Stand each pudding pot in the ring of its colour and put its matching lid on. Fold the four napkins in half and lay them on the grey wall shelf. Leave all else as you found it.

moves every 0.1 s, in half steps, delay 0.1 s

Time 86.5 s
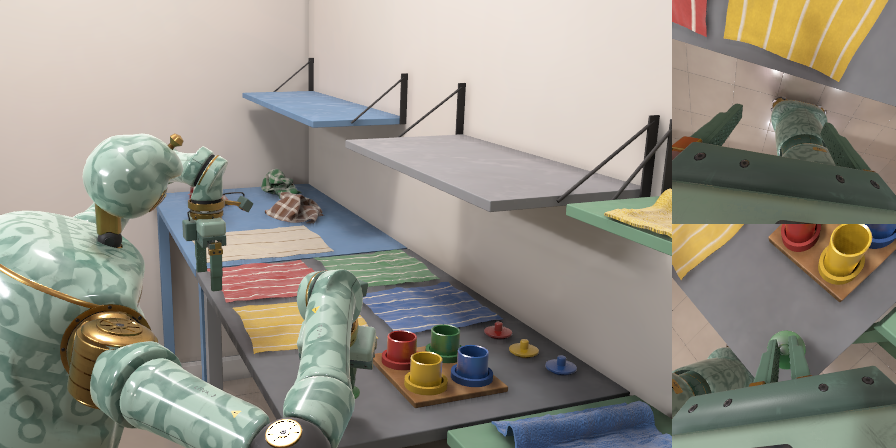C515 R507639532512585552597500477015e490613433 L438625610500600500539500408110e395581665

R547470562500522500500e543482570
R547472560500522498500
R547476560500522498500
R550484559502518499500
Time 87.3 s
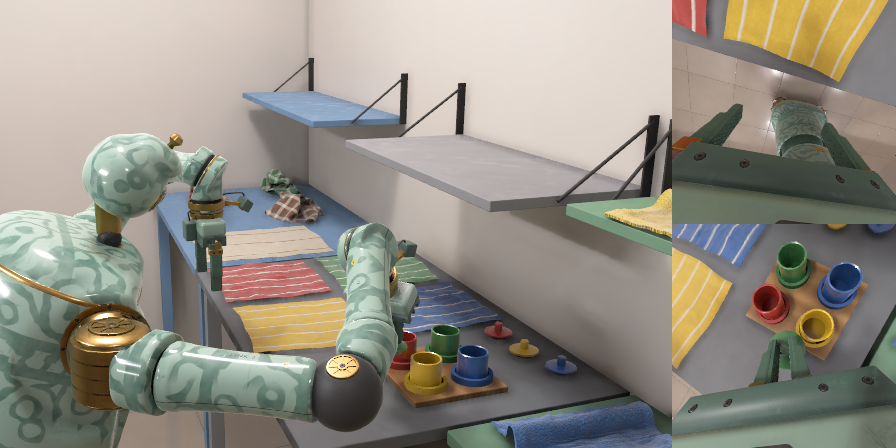C515 R529631557525585546588500452015e505608463 L438625610500600500539500408110e395581665

R552500557502512499500
R552500557502512499500
R554500558500512498500
R554498558500514498500
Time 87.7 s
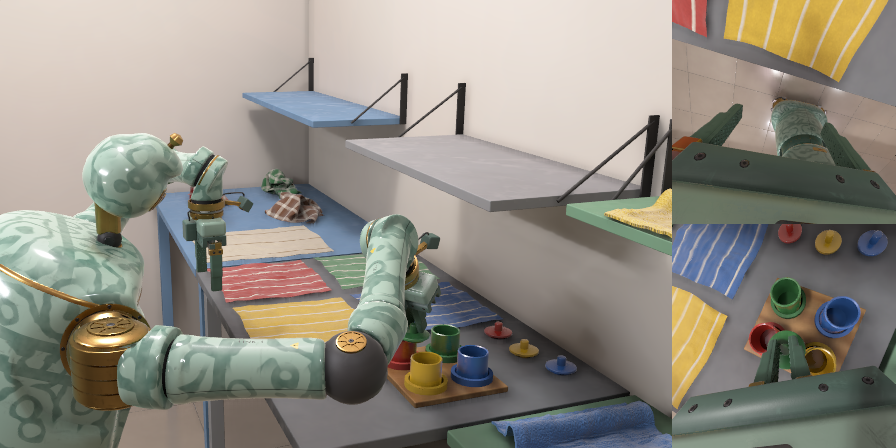C515 R541631570529585543583500444015e507606477 L438625610500600500539500408110e395581665

R552500557500514498500
R549502553500512498500
R544502547502510500500
R535504535502508499500
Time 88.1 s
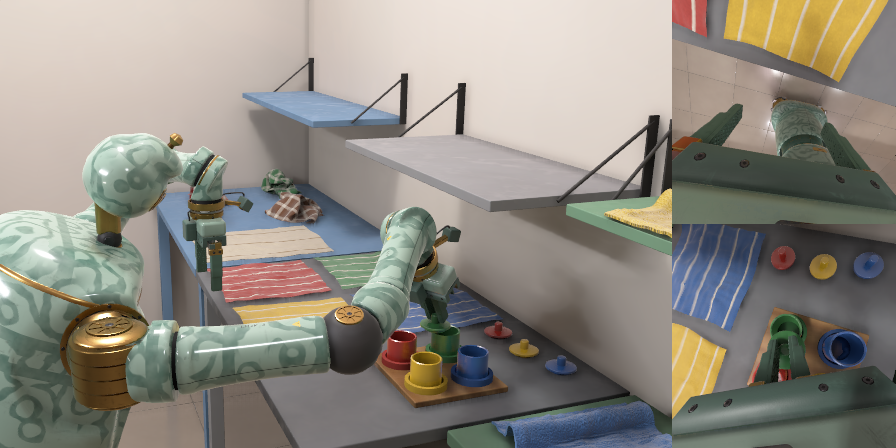C515 R551631582533585540577500436015e506604493 L438625610500600500539500408110e395581665

R523506524500506498500
R512504511
R503502503
hold
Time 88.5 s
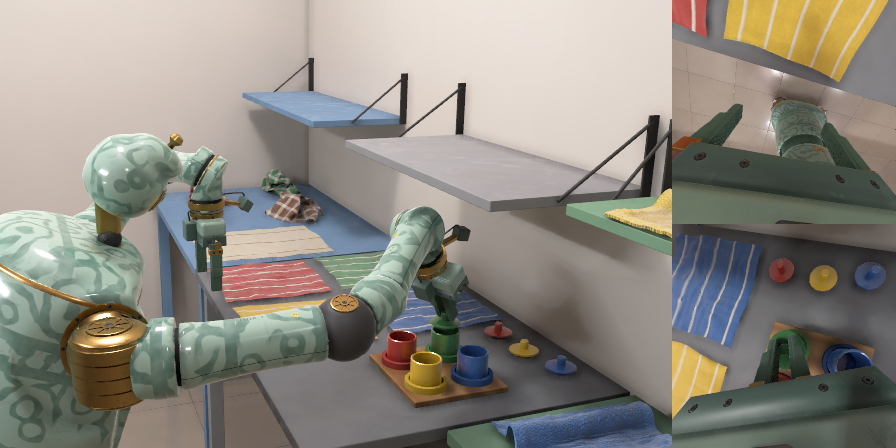C515 R556632586535585539575499433015e504603502 L438625610500600500539500408110e395581665

hold
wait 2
R500500498502500500500
R500502498
R498504500
